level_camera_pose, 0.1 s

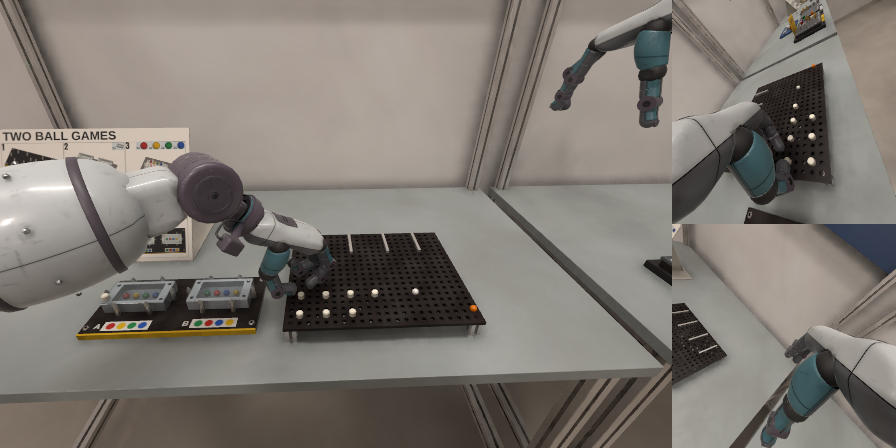R 455 108 565, 0 100 0, -39 0 92, 119, tips 21 -14 152, 30 130 154, 6 130 155. L -64 395 426, 1 100 0, -85 1 -52, 6, tips 24 -39 133, 26 -77 135, 9 -54 93. Base. Head -23 31. Camera 1246, 0 52 86, 100 0 0
R614527391500600500461500592119t500500500i500500500m500500500 L484599357501600500415501448006t500500500i500500500m500500500 B500500500 E500500

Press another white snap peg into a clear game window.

L484599357501600500414501448006i500501500
